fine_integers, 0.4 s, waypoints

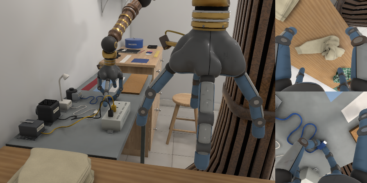R 561 -111 18, 0 0 -100, -99 -10 0, 16, tips 0 -17 179, 140 0 163, 0 18 178, -140 0 163. L 166 600 271, 0 0 -100, 0 -100 0, 195, tips 0 110 179, 110 0 179, 0 -110 179, -110 0 179. Camera 213 1013 484, 16 -92 -35, -98 -18 2
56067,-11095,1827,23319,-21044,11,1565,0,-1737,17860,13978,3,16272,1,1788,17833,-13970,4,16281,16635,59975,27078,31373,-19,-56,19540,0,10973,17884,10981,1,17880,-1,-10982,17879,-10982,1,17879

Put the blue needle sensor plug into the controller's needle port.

54927,-10188,7018,22192,-22281,-80,46,0,-1052,17606,12707,3,17116,1,801,17500,-12698,4,17126,16593,59974,27097,31373,-19,-51,19540,0,10973,17884,10981,1,17880,-1,-10982,17879,-10984,1,17879
